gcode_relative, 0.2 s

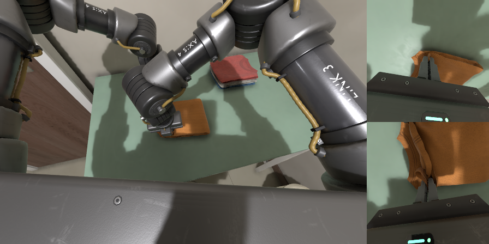R 372 73 40, 22 -4 -97, 21 -97 9, 5. L 505 107 41, -12 -11 -99, 21 -97 9, 3. Base. Camera 118 3 527, 51 3 -86, 5 -100 0

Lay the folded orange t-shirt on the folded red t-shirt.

T1 G91 G1 X1.8 Y-10.6 Z-0.1 A0.1 B0.0 C-1.6 S0.0
T2 G91 G1 X3.6 Y-15.4 Z0.2 A0.0 B0.1 C-1.9 S0.0
M100 (base) -0.3 0.0 1.9
